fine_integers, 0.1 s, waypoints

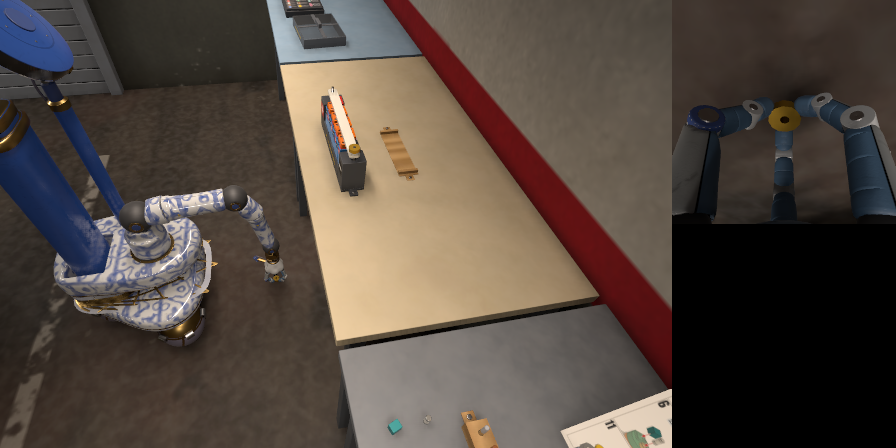R 503 32 38, 0 0 -100, 86 51 0, 23, tips 0 -19 146, 17 9 145, -17 10 146. Base. Camera 546 -1023 1607, 15 64 -75, 98 -19 3
50277,3204,3770,15509,27259,-37,2320,0,-1912,14562,1742,926,14546,-1726,999,14624,0,0,0

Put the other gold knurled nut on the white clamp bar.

49753,3262,11787,15485,27296,-55,914,0,-1080,14172,475,297,13950,-361,200,13972,45,35,3
